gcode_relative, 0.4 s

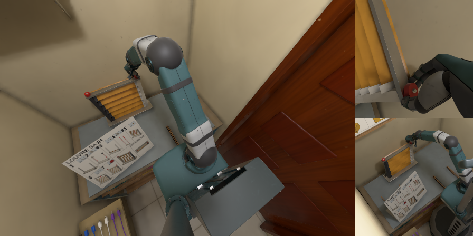R 719 65 1140, 14 -26 -96, 89 45 0, 28, tips 14 25 124, 21 69 126, 4 69 125. Base. Camera -1 139 1695, 45 -25 -86, -49 -87 0

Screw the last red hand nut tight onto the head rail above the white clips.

G91 G1 X0.3 Y-2.0 Z0.9 A11.3 B5.5 C-16.6 S9.6
M100 (thumb) 0.5 7.2 -1.9
M100 (index) -0.2 -4.9 -1.5
M100 (middle) 0.0 -3.1 0.0
